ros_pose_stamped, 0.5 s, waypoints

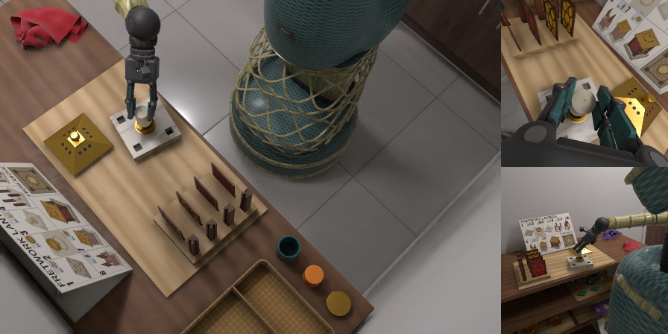R 705 -98 126, 56 41 -72, 59 -81 0, 38. Camera 1115 534 1506, -32 -21 -92, -65 76 6
pose: {position: {x: 0.7052, y: -0.0979, z: 0.1263}, orientation: {x: -0.882, y: -0.288, z: -0.354, w: 0.116}}
gripper: {position: 0.0383}

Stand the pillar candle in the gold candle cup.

pose: {position: {x: 0.7048, y: -0.0984, z: 0.1203}, orientation: {x: -0.883, y: -0.289, z: -0.353, w: 0.115}}
gripper: {position: 0.0283}
